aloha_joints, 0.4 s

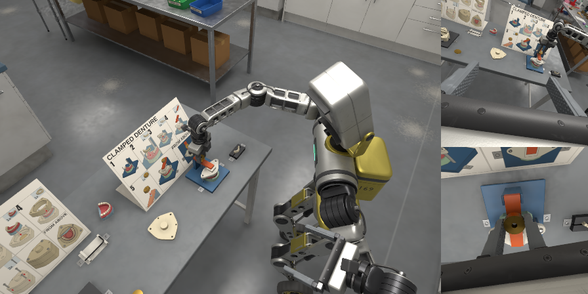R joints 92 13 -94 62 -87 88 67, 548 -63 111, 0 0 -100, -30 -95 0, 31. L joints 136 131 -59 128 -45 93 -2, 180 384 388, 83 -42 -37, -42 -90 10, 110. Torso joints 422. Base. Camera 326 665 1087, 12 -63 -77, -98 -17 -1
[2.365, 2.282, -1.023, 2.228, -0.786, 1.629, -0.030, 1.00, 1.612, 0.222, -1.633, 1.084, -1.511, 1.541, 1.162, 0.28, 0.422, 0.000, 0.000, 0.000]

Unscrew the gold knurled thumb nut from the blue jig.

[2.365, 2.282, -1.024, 2.228, -0.786, 1.628, -0.030, 1.00, 1.603, 0.217, -1.616, 1.072, -1.524, 1.552, 0.193, 0.01, 0.422, 0.000, 0.000, 0.000]
